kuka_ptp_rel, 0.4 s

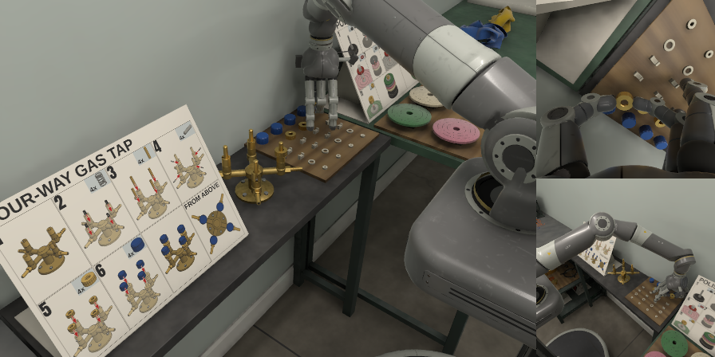R joints 11 68 -43 65 -113 -76 17, 647 -370 53, -2 2 -100, -65 76 2, 24, tips 0 -27 157, 30 96 175, 0 21 160, -30 102 174. Torso joints 755. Base. Camera 8 666 727, 49 -62 -61, -79 -62 0

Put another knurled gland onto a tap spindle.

PTP_REL {A1 -4.50, A2 -6.17, A3 -1.71, A4 6.32, A5 -1.14, A6 -0.82, A7 -0.50}
GRIP(9.0)
SET_ring({ring_x 0.0, ring_y -0.9, ring_z 0.4})
